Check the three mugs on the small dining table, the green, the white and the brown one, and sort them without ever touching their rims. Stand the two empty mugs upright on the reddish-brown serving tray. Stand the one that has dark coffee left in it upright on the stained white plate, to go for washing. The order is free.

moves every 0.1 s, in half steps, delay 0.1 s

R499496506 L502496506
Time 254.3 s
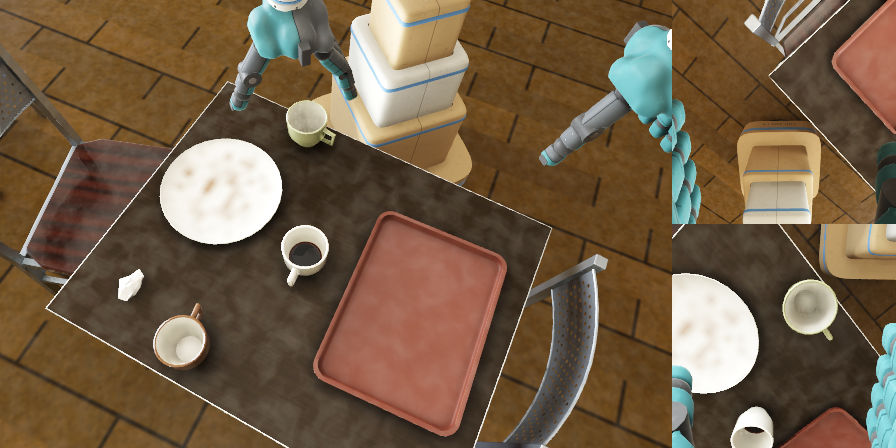C565 R488669393500600501593500536156t500404681i543593684m514593684r486593684l457593684e426591447 L611651356500600500407500464157t500597680i543407683m514407683r486407683l457407683e620613434

R500502510497496499500t500506500i500494500m500494500r500494500l500494500
R499514520497488499500t500511500i500489500m500489500r500489500l500489500
R501526530496478498500t500511500i500489500m500489500r500489500l500489500
R504536538492470496500i500495500m500495500r500495500l500495500 L501498504
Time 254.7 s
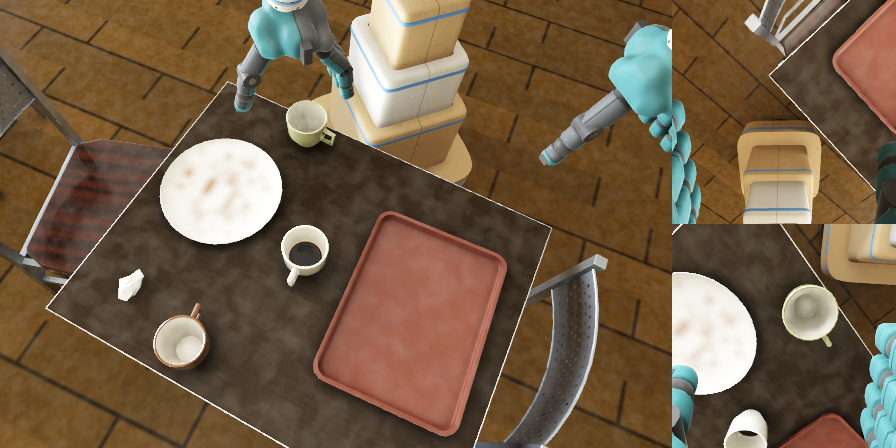C565 R488672395500600499591500542148t500411682i543585684m514585684r486585684l457585684e426590448 L611651357500600500407500464157t500597680i543407683m514407683r486407683l457407683e620613434

R503540539492462496500t500504501
R502538538494460495500t500499499i500499500m500499500r500499500l500499500
R504538534493460493500t500500499i500501500m500501500r500501500l500501500
R503540532493458493500t500509502i500497501m500497501r500497501l500497501
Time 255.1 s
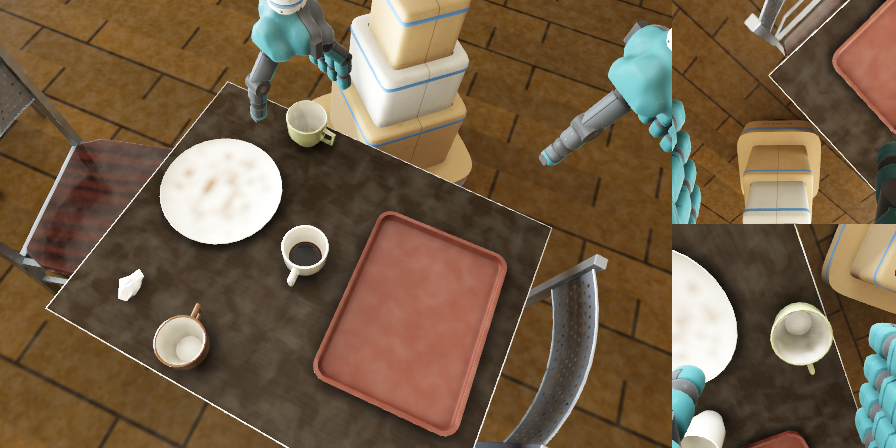C565 R489682403505600495575500566140t500416681i543581684m514581684r486581684l457581684e424590454 L611651357500600500407500464157t500597680i543407683m514407683r486407683l457407683e620613434

R503540529493462493500t500500499i500498499m500498499r500498499l500498499
R504540524495468493500t500502501i500499500m500499500r500499500l500499500
R504534517497476495500t500510502i500496501m500496501r500496501l500496501
R502528511498484497500t500500499i500499500m500499500r500499500l500499500
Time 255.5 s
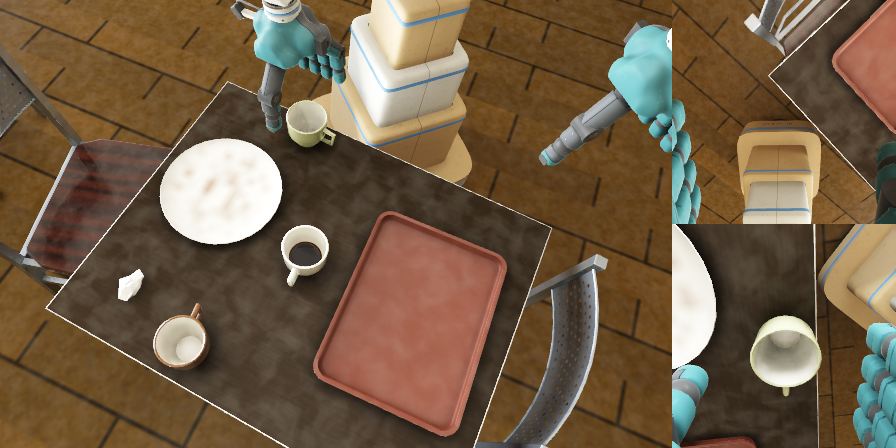C565 R490692408512599493554500584136t500418682i543580684m514580684r486580684l457580684e422599463 L611651357500600500407500464157t500597680i543407683m514407683r486407683l457407683e620613434

R502516506499492498500t500507501i500497500m500497500r500497500l500497500
R502504503t500496498i500501499m500501499r500501499l500501499
Rt500502500i500499500m500499500r500499500l500499500
Rt500495498i500501499m500501499r500501499l500501499
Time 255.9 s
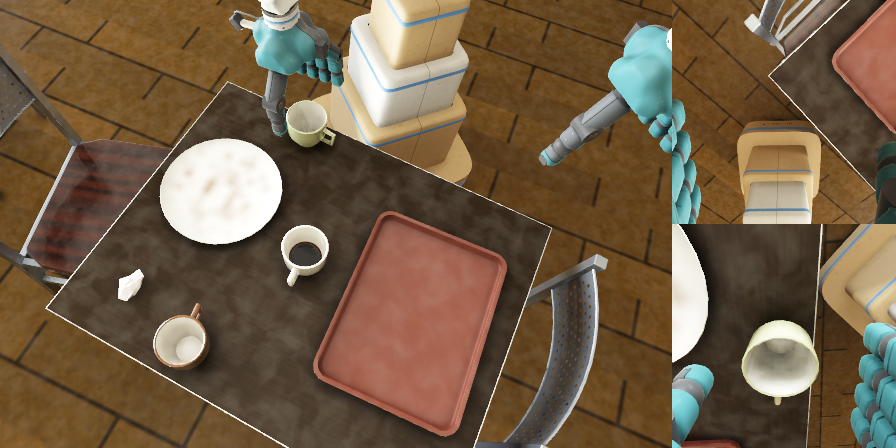C565 R491695409514599493549500587130t500422682i543578684m514578684r486578684l457578684e423608468 L611651356500600500407500464157t500597680i543407683m514407683r486407683l457407683e620613434

hold
hold
Ri500501500m500501500r500501500l500501500
R499492506
hold
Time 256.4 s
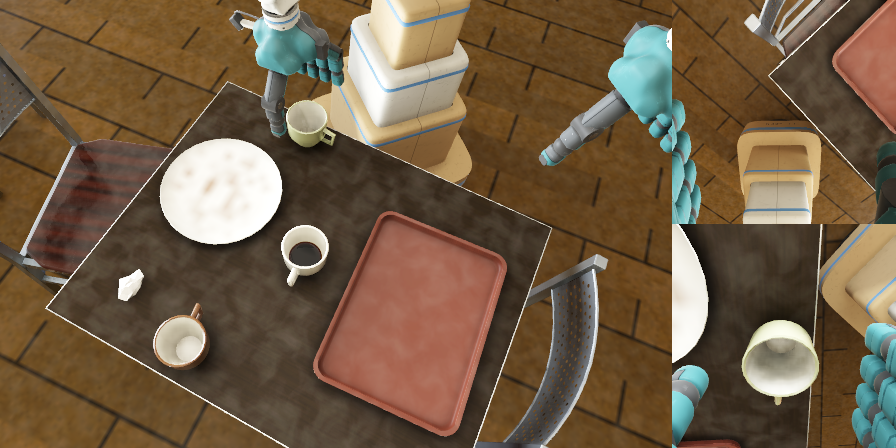C565 R491695409513599493549500587134t500419680i543578683m514578683r486578683l457578683e423608468 L611651356500600500407500464157t500597680i543407683m514407683r486407683l457407683e620613434

R501494504
hold
hold
R503514493t500502500i500498500m500498500r500498500l500498500
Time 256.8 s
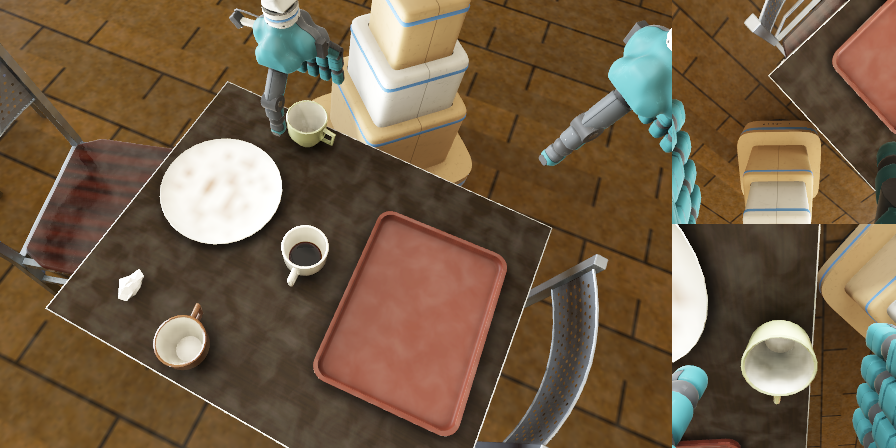C565 R490695409513599493549500587135t500418680i543579683m514579683r486579683l457579683e423606468 L611651356500600500407500464157t500597680i543407683m514407683r486407683l457407683e620613434

R505536487t500508500i500492500m500492500r500492500l500492500
R508556490t500512500i500488500m500488500r500488500l500488500
R510564493t500512500i500488500m500488500r500488500l500488500
R511552498t500504500i500499500m500499500r500499500l500499500
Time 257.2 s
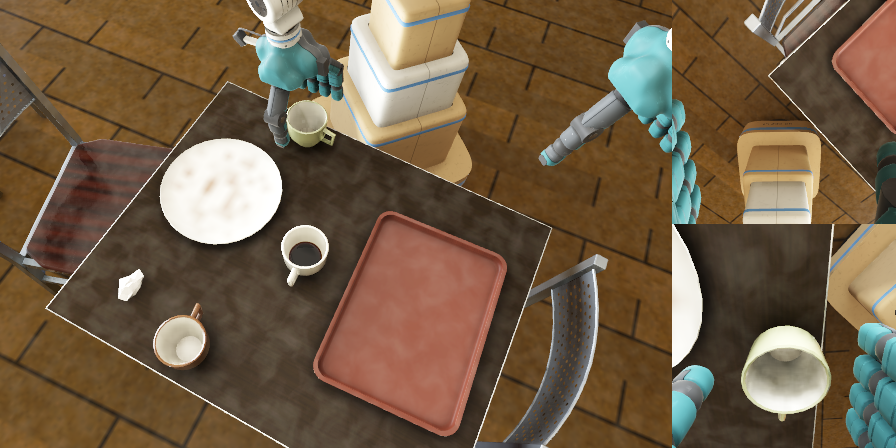C565 R492705407514599493549499587119t500426680i543570683m514570683r486570683l457570683e429625474 L611651356500600500407500464157t500597680i543407683m514407683r486407683l457407683e620613434

R508534502499500503500t500506500i500498500m500498500r500498500l500498500
R504516502t500502500i500497500m500497500r500497500l500497500
Rt500505500i500495500m500495500r500495500l500495500
Rt500502500i500499500m500499500r500499500l500499500
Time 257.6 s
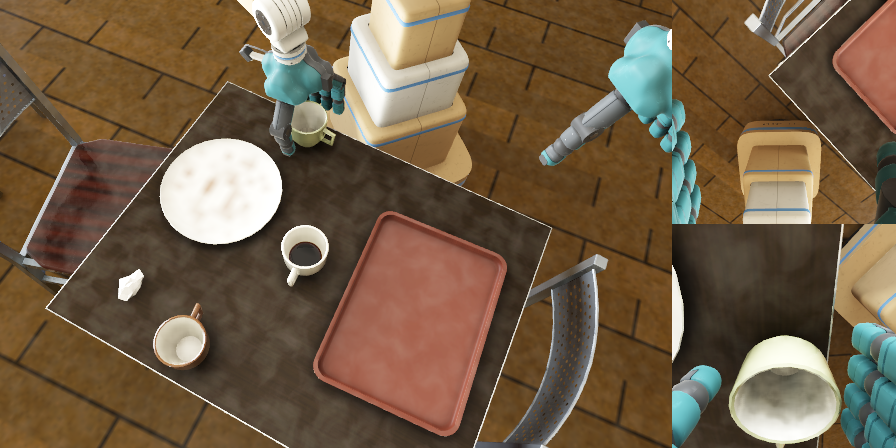C565 R493712406513599493549500587110t500431680i543566683m514566683r486566683l457566683e438640479 L611651357500600500407500464157t500597680i543407683m514407683r486407683l457407683e620613434

Rt500509500i500497500m500497500r500497500l500497500
Rt500503500i500497500m500497500r500497500l500497500
R501498502t500507500i500491500m500491500r500491500l500491500
R501500502t500511500i500488500m500488500r500488500l500488500
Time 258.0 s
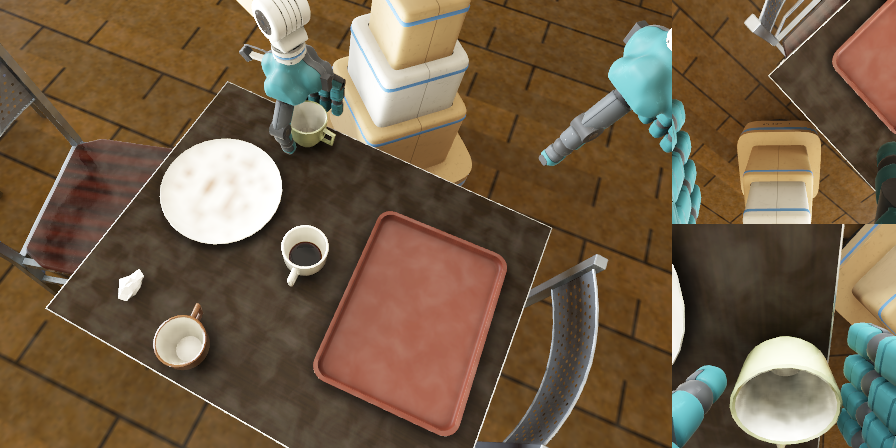C565 R493712406513599493549500587102t500435680i543563683m514563683r486563683l457563683e438640479 L611651356500600500407500464157t500597680i543407683m514407683r486407683l457407683e620613434

Rt500512500i500488500m500488500r500488500l500488500
Rt500512500i500488500m500488500r500488500l500488500
Rt500512500i500489500m500489500r500489500l500489500
Rt500503500i500500499m500500499r500500499l500500499
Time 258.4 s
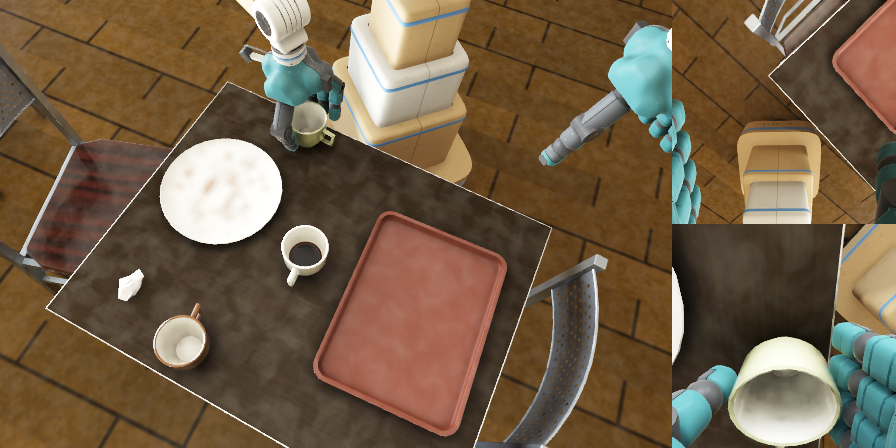C565 R493713406513599493549500587076t500446680i543549684m514549684r486549684l457549684e438640479 L611651356500600500407500464157t500597680i543407683m514407683r486407683l457407683e620613434

Rt500507500i500501500m500501500r500501500l500501500
Rt500513499i500498500m500498500r500498500l500498500
Rt500515498i500495500m500495500r500495500l500495500
Rt500517497i500491499m500490499r500489499l500491499
Ri500490499m500489499l500490499
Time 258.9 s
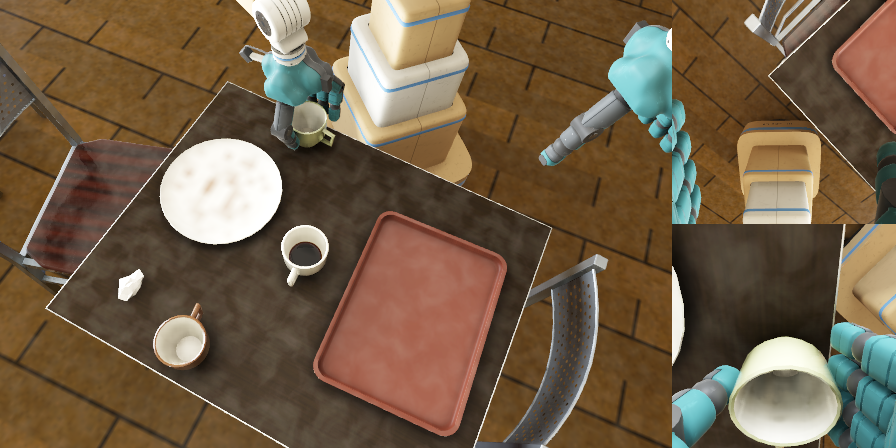C565 R493713406513599493549500587073t500450680i543549684m514549684r486549684l457549684e438640479 L611651356500600500407500464157t500597680i543407683m514407683r486407683l457407683e620613434

Rr500489499
R499494503m500490499
R501480502t500517497m500491499
R505462497
R514448478
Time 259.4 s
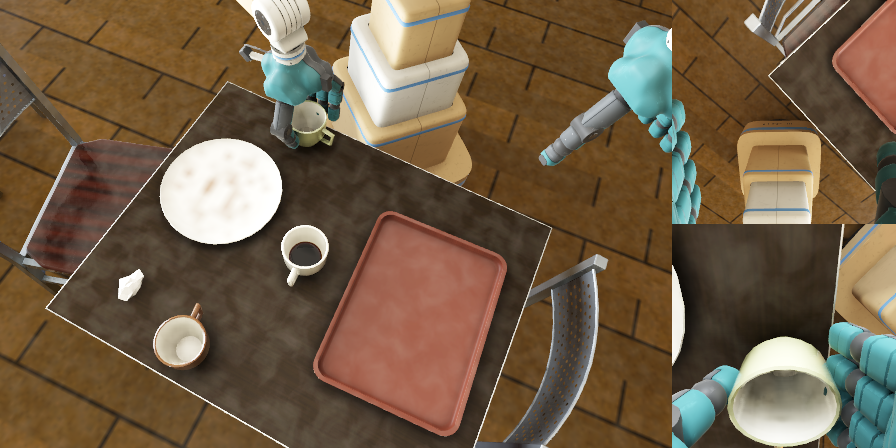C565 R493711406513599493549500587072t500450680i543548684m514548684r486548684l457548684e437639479 L611651356500600500407500464157t500597680i543407683m514407683r486407683l457407683e620613434

R528442456
R541456433
R551476415
R554488410
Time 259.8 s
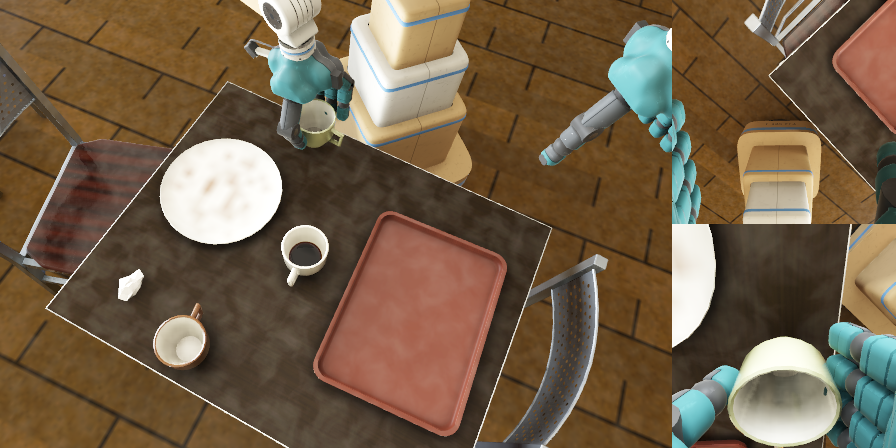C565 R498701396513599493549500587072t500450680i543548684m514548684r486548684l457548684e439640466 L611651357500600500407500464157t500597680i543407683m514407683r486407683l457407683e620613434

R556492411497500499500
R556494411
R554494410
R554494410
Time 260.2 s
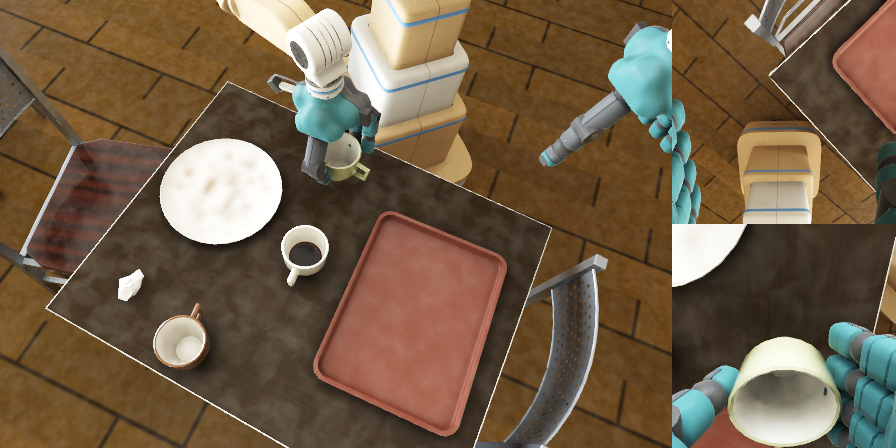C565 R510701376513599493549499587072t500450680i543548684m514548684r486548684l457548684e459653449 L611651356500600500407500464157t500597680i543407683m514407683r486407683l457407683e620614434

R554494410 L501496504
R554494410
R554494410
R553494411
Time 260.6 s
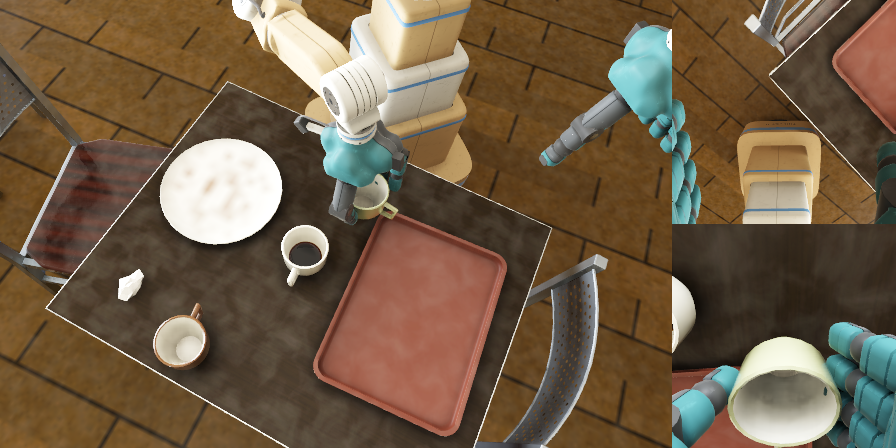C565 R522701355513599494548499587072t500450680i543548684m514548684r486548684l457548684e479655432 L611651356500600500407500464157t500597680i543407683m514407683r486407683l457407683e620614434

R553494411
R553496411
R551500412
R545512424496502501500
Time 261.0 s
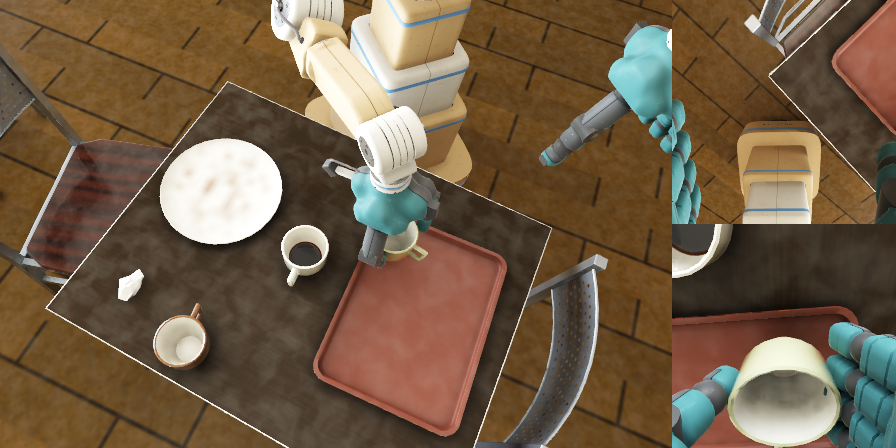C565 R534701334513599494548498588072t500450680i543548684m514548684r486548684l457548684e497648416 L611651356500600500407500464157t500597680i543407683m514407683r486407683l457407683e620614434

R534524443
R519528470
R506524491
R497514502
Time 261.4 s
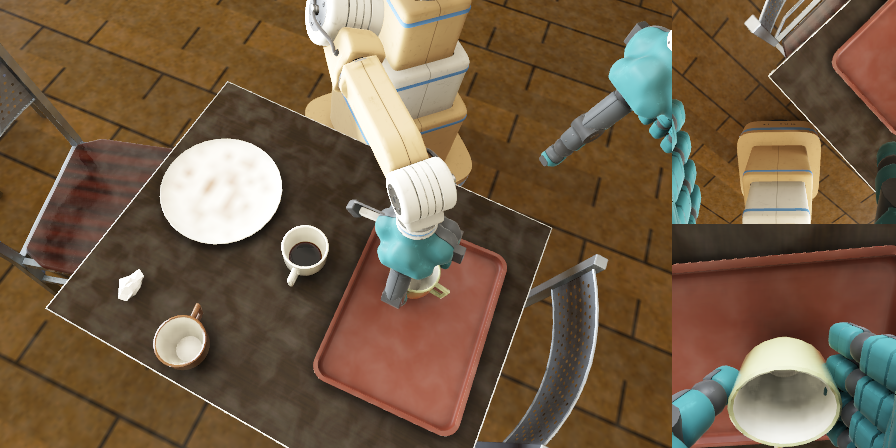C565 R542706321513599494549499587072t500450680i543548684m514548684r486548684l457548684e510638406 L611651356500600500407500464157t500597680i543407683m514407683r486407683l457407683e620614435

hold
hold
R501496504
hold
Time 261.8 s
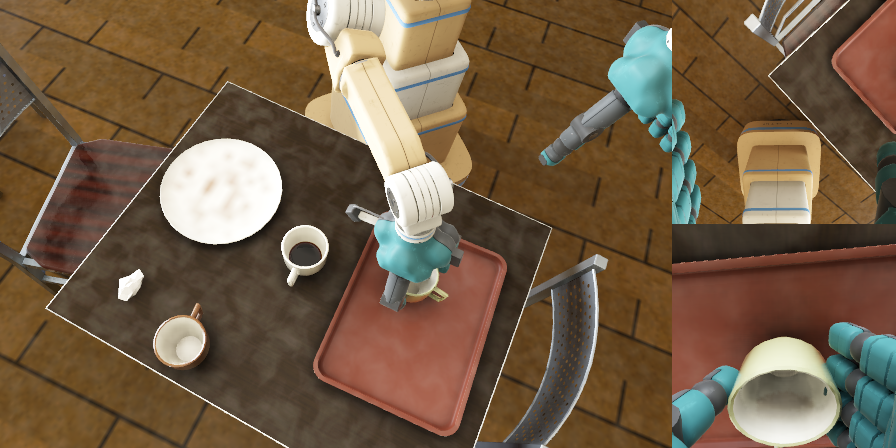C565 R542709321513599493549500587072t500450680i543548684m514548684r486548684l457548684e510639406 L611651356500600500407500464157t500597680i543407683m514407683r486407683l457407683e620614434

R501498504
R501502504
R501504504
R501504504
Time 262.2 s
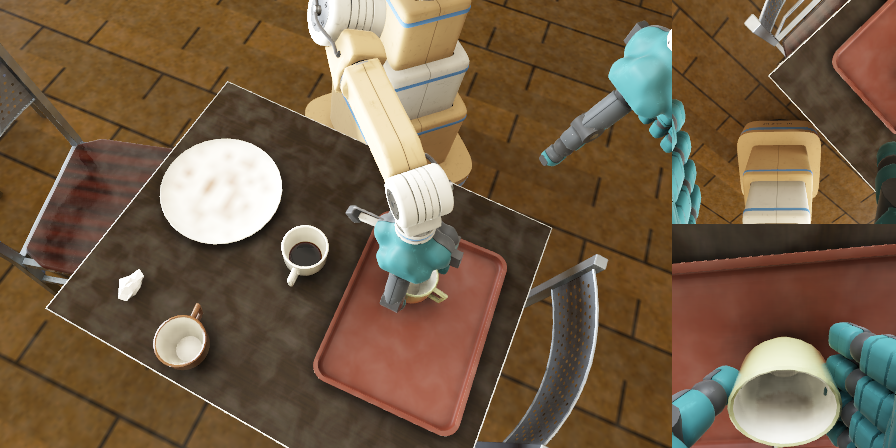C565 R542710320513599493549500587072t500450680i543548684m514548684r486548684l457548684e510639406 L611651356500600500407500464157t500597680i543407683m514407683r486407683l457407683e620614434

R501504504
R499504506
R500492507
hold
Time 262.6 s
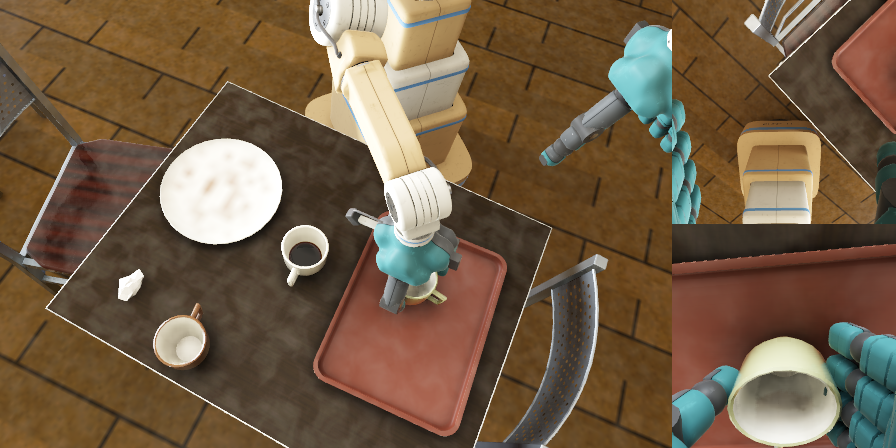C565 R542712320513599493549500587072t500450680i543548684m514548684r486548684l457547684e511639406 L611651356500600500407500464157t500597680i543407683m514407683r486407683l457407683e620614434

R501494504
L502496506
hold
hold
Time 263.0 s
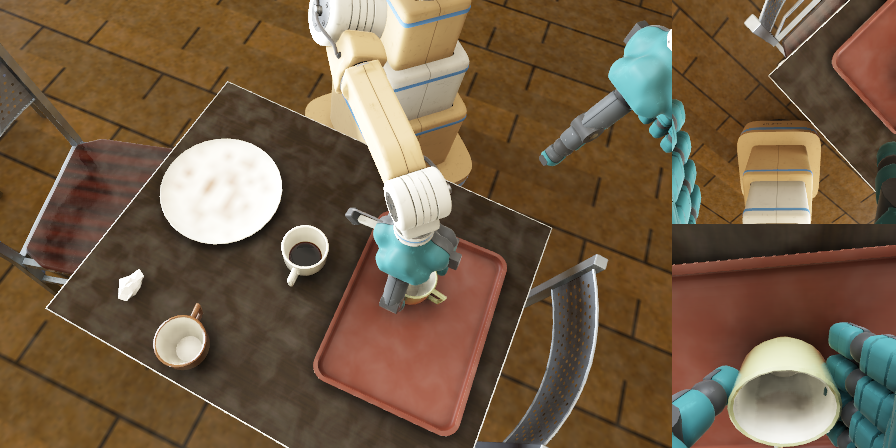C565 R542712321513599493549500587072t500450680i543548684m514548684r486548684l457548684e511639406 L611651356500600500407500464157t500597680i543407683m514407683r486407683l457407683e620614434

R501494504t500516498i500492499r500491499l500492499
R501496504t500508500i500496500m500496500r500496500l500496500
R501498504t500499500i500501500m500501500r500501500l500501500
hold
Rt500499500i500502500m500502500r500502500l500502500
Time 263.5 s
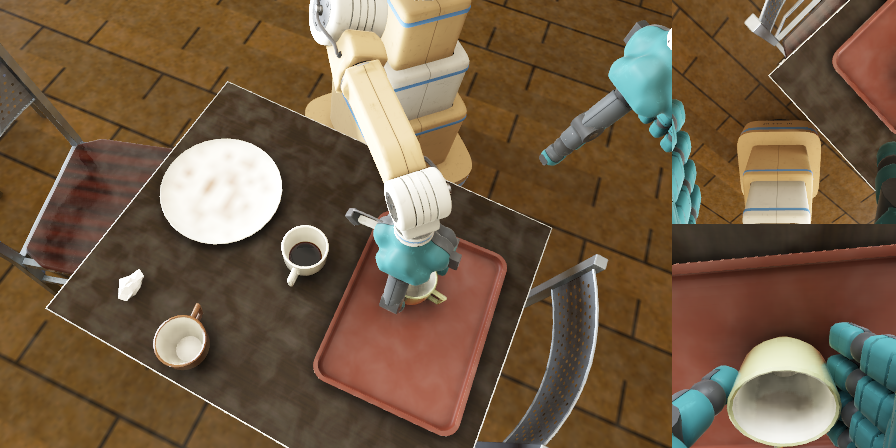C565 R542712320513599493549500587075t500448680i543548684m514548684r486548684l457548684e511639406 L611651357500600500407500464157t500597680i543407683m514407683r486407683l457407683e620614434

R501498504t500499500i500502500m500502500r500502500l500502500
Rt500497500i500503500m500503500r500504500l500503500
Rt500490500i500508500m500508500r500510500l500508500
R500492507t500496500i500502500m500502500r500503500l500502500
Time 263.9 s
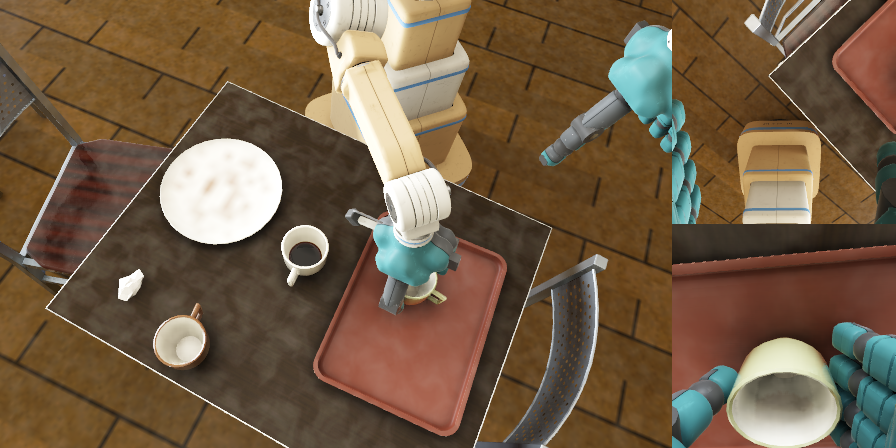C565 R542713320513599493549500587079t500446680i543551684m514551684r486551684l457551684e511639406 L611651356500600500407500464157t500597680i543407683m514407683r486407683l457407683e620614434

R498476508t500494500i500505500m500505500r500506500l500505500
R494456509t500491500i500509500m500509500r500509500l500509500
R490430510t500486500i500514500m500514500r500514500l500514500
R482412512500504500500t500482500i500517500m500517500r500517500l500517500
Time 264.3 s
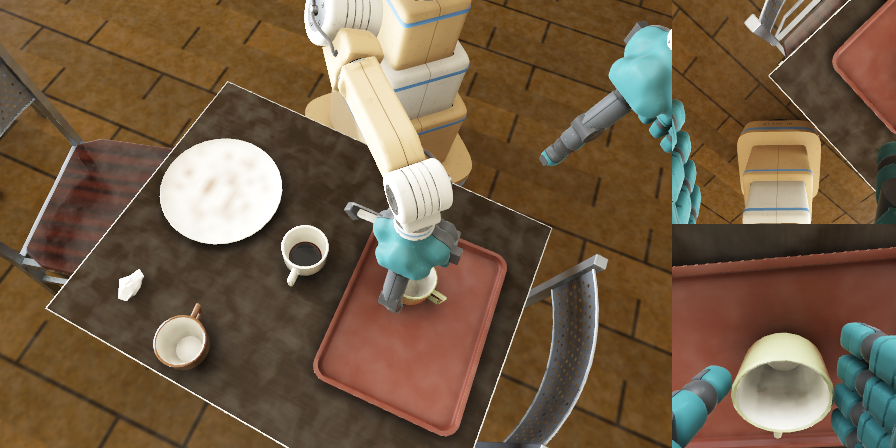C565 R541706321513599492549500587096t500438680i543560684m514560684r486560684l457560684e509640407 L611651356500600500407500464157t500597680i543407683m514407683r486407683l457407683e620614434

R459418518502516503500t500482500i500516500m500516500r500516500l500516500
R432438525505530504500
R420462528506540505500
R414480530506546505500
